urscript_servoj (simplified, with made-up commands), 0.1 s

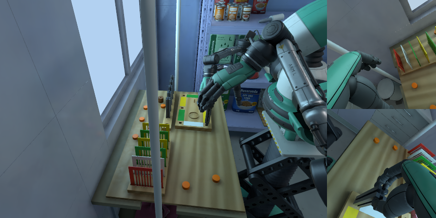R joints 60 77 -58 133 104 -64 -36, 328 -149 176, -2 -1 -100, 8 100 -1, 19, tips 15 28 124, 24 62 126, 6 63 125, -10 43 56, -22 42 51. L joints 114 65 -62 134 91 -110 75, 349 199 418, 0 0 -100, -98 -18 0, 96, tips 15 12 123, 21 -106 124, 4 -106 125, -13 -107 122, -28 -104 102. Torso joints 277. Base. Camera 454 707 754, 11 -80 -59, -99 -12 -1
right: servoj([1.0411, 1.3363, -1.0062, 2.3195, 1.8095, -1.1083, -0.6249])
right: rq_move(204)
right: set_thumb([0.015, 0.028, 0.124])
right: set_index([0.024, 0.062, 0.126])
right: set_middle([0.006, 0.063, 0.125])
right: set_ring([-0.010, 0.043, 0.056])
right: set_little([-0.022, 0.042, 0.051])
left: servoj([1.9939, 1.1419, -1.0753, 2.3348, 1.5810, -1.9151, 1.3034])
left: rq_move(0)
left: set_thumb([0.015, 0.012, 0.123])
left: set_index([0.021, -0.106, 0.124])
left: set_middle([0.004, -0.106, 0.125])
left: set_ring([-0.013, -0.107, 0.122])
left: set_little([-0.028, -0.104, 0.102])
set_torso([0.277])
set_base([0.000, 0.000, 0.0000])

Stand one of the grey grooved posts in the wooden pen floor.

right: servoj([1.0291, 1.3344, -1.0139, 2.3155, 1.7962, -1.0973, -0.6313])
right: rq_move(244)
right: set_thumb([0.018, 0.041, 0.120])
right: set_index([0.023, 0.052, 0.123])
right: set_middle([0.006, 0.059, 0.123])
right: set_ring([-0.011, 0.043, 0.056])
right: set_little([-0.022, 0.042, 0.050])
